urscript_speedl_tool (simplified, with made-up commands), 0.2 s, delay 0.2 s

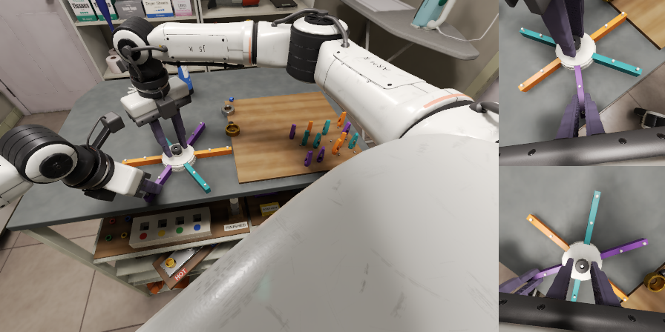R -194 414 408, 0 100 0, 72 0 69, 35. L -232 442 300, 14 90 41, 94 0 -33, 11. Base. Head -42 50. Camera 462, 0 77 64, 100 0 0

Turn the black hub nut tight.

right: speedl(in_tool([-0.003, -0.004, 0.000, 0.00, 0.00, -0.21]), a=5)
right: rq_move(185)
left: speedl(in_tool([0.000, 0.000, 0.000, 0.00, 0.00, 0.00]), a=5)
left: rq_move(254)
set_base([0.000, 0.000, 0.00])
set_head([0.00, 0.00])
